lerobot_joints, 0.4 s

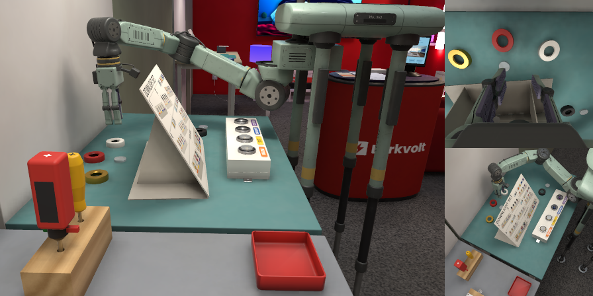R joints 19 113 -85 80 115 -100 64, 722 228 126, -6 -1 -100, 1 -100 1, 50. Torso joints 605. Base. Camera 405 1282 413, 0 -94 -34, -100 0 3
{"j1.pos": 18.9, "j2.pos": 112.7, "j3.pos": -84.9, "j4.pos": 80.0, "j5.pos": 114.6, "j6.pos": -100.3, "j7.pos": 63.9, "grip.pos": 42, "t1.pos": 605.1, "forward.pos": 0.0, "left.pos": 0.0, "turn_left.pos": 0.0}

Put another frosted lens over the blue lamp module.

{"j1.pos": 13.8, "j2.pos": 111.4, "j3.pos": -87.2, "j4.pos": 79.3, "j5.pos": 115.2, "j6.pos": -98.3, "j7.pos": 67.5, "grip.pos": 42, "t1.pos": 604.8, "forward.pos": -0.1, "left.pos": 0.1, "turn_left.pos": 0.0}
